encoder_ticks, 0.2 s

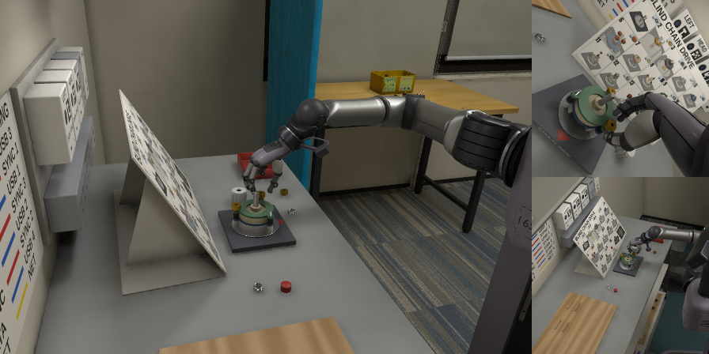R joints 102 119 83 117 -106 -54 18, 367 -478 83, 10 -3 -99, 96 -28 10, 26, tips 12 20 104, 20 59 105, 5 59 105, -8 34 54. Torso joints 657. Base. Camera 872 263 546, -51 -74 -43, -83 56 4
3210,3397,2988,3375,840,1432,2250,26,12,20,104,20,59,105,5,59,105,-8,34,54,657,0,0,2048

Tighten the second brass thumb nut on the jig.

3265,3362,2958,3210,1196,1391,1698,26,12,19,104,21,59,105,5,58,105,-8,34,55,657,0,0,2048
